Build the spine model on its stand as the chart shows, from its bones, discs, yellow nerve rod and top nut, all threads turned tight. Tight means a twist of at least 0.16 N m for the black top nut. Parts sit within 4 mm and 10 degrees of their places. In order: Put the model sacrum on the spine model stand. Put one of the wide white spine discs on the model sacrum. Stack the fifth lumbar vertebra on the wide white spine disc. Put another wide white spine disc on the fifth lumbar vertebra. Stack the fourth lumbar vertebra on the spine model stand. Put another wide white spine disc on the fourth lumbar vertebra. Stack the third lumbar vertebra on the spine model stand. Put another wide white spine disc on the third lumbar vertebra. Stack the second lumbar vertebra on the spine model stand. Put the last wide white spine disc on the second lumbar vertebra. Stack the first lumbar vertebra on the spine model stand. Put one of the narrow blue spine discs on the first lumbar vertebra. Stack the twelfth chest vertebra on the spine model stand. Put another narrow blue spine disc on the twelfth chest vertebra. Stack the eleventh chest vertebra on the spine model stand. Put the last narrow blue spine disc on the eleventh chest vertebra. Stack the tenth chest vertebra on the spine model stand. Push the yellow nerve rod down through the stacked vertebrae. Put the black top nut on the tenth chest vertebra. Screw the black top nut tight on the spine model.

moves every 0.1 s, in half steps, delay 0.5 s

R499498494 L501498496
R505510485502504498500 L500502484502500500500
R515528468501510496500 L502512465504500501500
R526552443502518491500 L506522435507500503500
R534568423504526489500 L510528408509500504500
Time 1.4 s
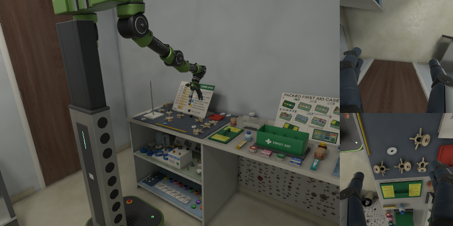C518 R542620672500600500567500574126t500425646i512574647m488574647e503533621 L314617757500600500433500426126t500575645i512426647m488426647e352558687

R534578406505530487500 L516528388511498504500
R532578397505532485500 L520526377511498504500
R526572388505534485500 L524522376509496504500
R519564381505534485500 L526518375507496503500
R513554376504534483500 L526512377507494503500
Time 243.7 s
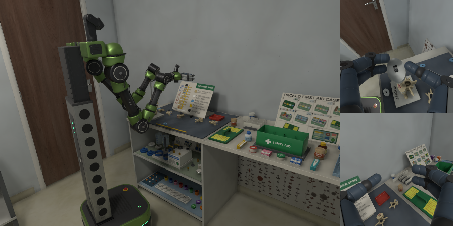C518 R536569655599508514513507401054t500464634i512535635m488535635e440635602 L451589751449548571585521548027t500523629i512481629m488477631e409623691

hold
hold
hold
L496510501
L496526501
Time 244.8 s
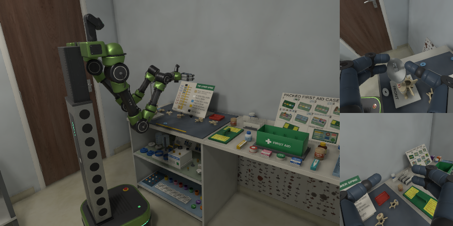C518 R536569655599508514513507401054t500464634i512535635m488535635e440635602 L451593751449548571585521548027t500523629i512481629m488477631e406625690

L498578498
L498576498
L498570498
L498562498
L498548500
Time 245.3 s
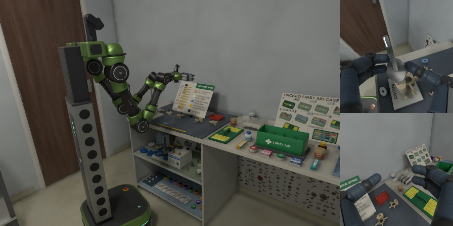C518 R536569655599508514513507401054t500464634i512535635m488535635e440635602 L451608751448548571585521548027t500523629i512481629m488477631e397629688

L498538500
L498526500
L498516498500500498500
hold
L498502498
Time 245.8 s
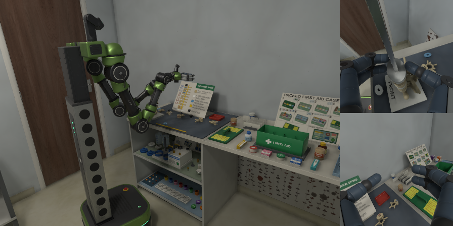C518 R536569655599508514513507401054t500464634i512535635m488535635e440635602 L451623751448548571585521548027t500523629i512481629m488477631e390633687

hold
hold
R503522512495496507500t500501499i500500499m500499499 Lt500498499m500502499
R508546527493494514500 Lt500499500m500501500
R516574544489492523500 Lt500502500i500498500m500498500
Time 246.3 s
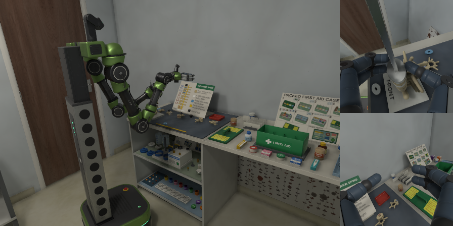C518 R536569655599508514513507401054t500464634i512535635m488535635e440635602 L451629751449548571585521548027t500523629i512481629m488477631e387634686

R520592555486490528500 Lt500503500i500497500m500497500
R522602563483488533500 L503494495t500505500i500495500m500496500
R521606565483488533500 L507486486t500506500i500492500m500495500
R521608565483488534500 L515466466502500500500t500504500i500493501m500497500
R520610563483488534500 L513452446503498497500
R520610561483488534500 L479454433512496489500
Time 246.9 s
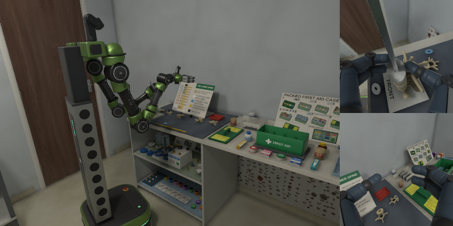C518 R538575659598515516516504401053t500465633i512535634m488534634e440635602 L451629751449548571586521548028t500524630i512481629m488476631e387634686

R520610561483488534500 L436468434518494480500
R520608561483488533500 L399478451523492472500
R518608562483488533500 L379478474522490469500
R516610564481488535500 L376466503519488467500
R516610564482490537500 L383452526513486468500
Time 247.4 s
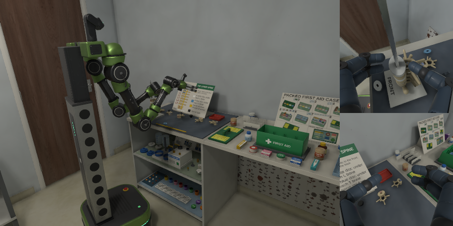C518 R543598673590539520523497403052t500465633i512535634m488534634e444633606 L453625747449548571586520548041t500530630i512472630m488471631e390633685

R515610566482488537500 L399438551510484471500
R512610565482488537500 L415432568506480474500
R510608561482488537500 L428430584505476478500
R508604554483490534500 L436430592504474481500
R511594541487492525500 L440432597502474483500
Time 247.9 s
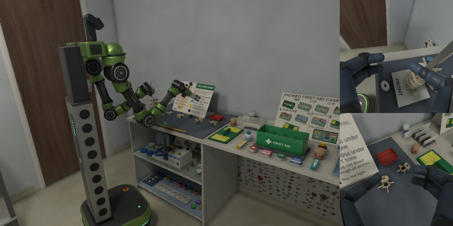C518 R547622686576562521533492406052t500465633i512535634m488534634e451629612 L435619738454547575584497553042t500530630i512472630m488471631e372638681

R512578526491494516500 L442434599500476484500
R509550512 L448442589499482486500
R505524503 L455452576499488488500
R502506500500500502500 L470468548500494492500
hold
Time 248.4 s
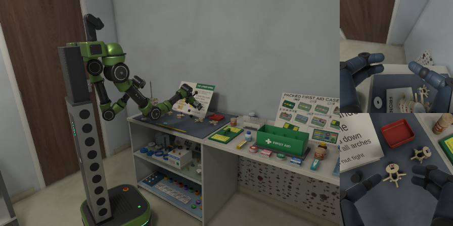C518 R550646699555582516542489410052t500465633i512535634m488534634e461620622 L417605753453553571574479564042t500530630i512472630m488471631e370638683

L495492507
L498496500
L500498498500500500500
R498498498
hold
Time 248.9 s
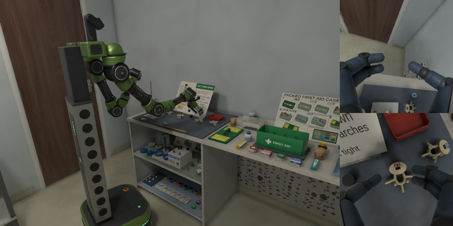C518 R552657703548587514545489412052t500465633i512535634m488534634e465616625 L408595770450558564562473573042t500530630i512472630m488471631e380635693

R502508498
R510526498
R518542500
R523554501
R523552503
R519544504
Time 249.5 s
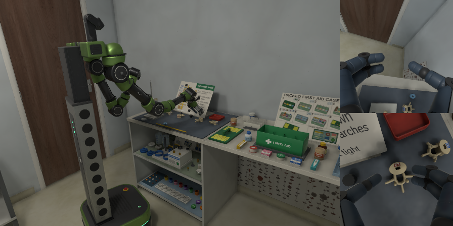C518 R552657703548587514545489412052t500465633i512535634m488534634e466615625 L407594771450559564562472573042t500530630i512472630m488471631e380635694

R515534503 L498498498
R511524502
R506514501500502498500
hold
hold
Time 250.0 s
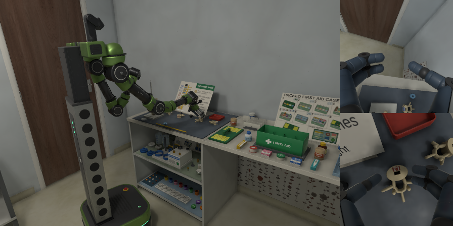C518 R555666703547587514545489412052t500465633i512535634m488534634e468613626 L407594771450559564562472573042t500530630i512472630m488471631e380635694

hold
hold
hold
hold
R499498496
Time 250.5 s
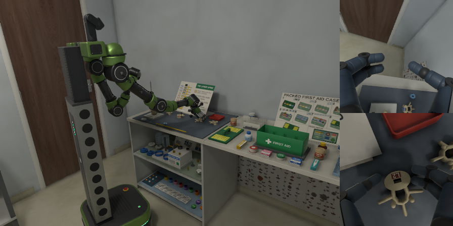C518 R558671704548587513545489411052t500465633i512535634m488534634e471610628 L407594771450559564562472573042t500530630i512472630m488471631e380635694

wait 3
Rt500504497i500496497m500496497
Rt500512497i500488497m500489497
Ri500488497m500489497
Rt500502498i500498498m500499498
Rt500502497i500500498m500497497
Rt500504496i500500498m500496497
Rt500504498
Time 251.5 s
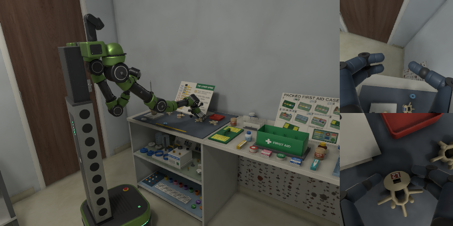C518 R558671703548587513545489411051t500466632i512534633m488533633e471610628 L407594771450559564562472573042t500530630i512472630m488471631e380635694

Rt500505499i500497500m500494499
hold
hold
Rt500505499
Rt500503500i500499500
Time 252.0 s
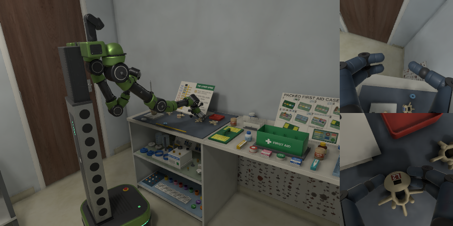C518 R558671703548587513545489411038t500472628i512526630m488529630e471610628 L407594771450559564562472573042t500530630i512472630m488471631e380635694

hold
R498494498t500503499i500499499
R498486498m500495499
R498470498500496500500
R497450497497490497500
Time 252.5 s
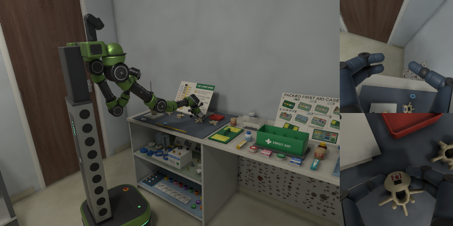C518 R558671703548587513545489411037t500473629i512524630m488529631e471610628 L407594771450559564562472573042t500530630i512472630m488471631e380635694

R494444493492480493500
R490454490490470490500
R488470490487464487500
R486484491484460485500
R486490491484456485500
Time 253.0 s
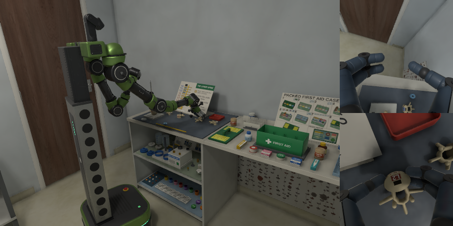C518 R558669703548587513545489411037t500473629i512524629m488528631e471610628 L407594771450559564562472573042t500530630i512472630m488471631e380635694

R484496493485456487500
R482498494487454489500
R480500494487454489500
R480502494489454488500
R478502495489454488500
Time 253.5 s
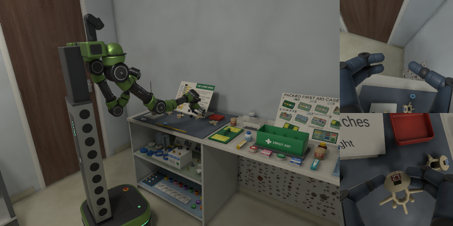C518 R556661702552584518563477426036t500473629i512524629m488528631e469612626 L407594771450559564562472573042t500530630i512472630m488471631e380635694

R476502495490454490500
R477502497490454490500
R475502497490454492500
R475502497492454492500
R473502498492454492500
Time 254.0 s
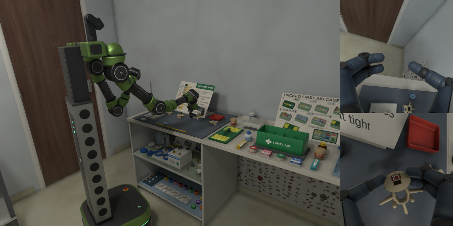C518 R553661701552581528581464453036t500473629i512524629m488528631e469613626 L407594771450559564562472573042t500530630i512472630m488471631e380635694

R473502498492454492500
R473502498492452492500
R472502496492452493500
R474502495494452493500i500498499
R474502495494454493500t500502500i500499499
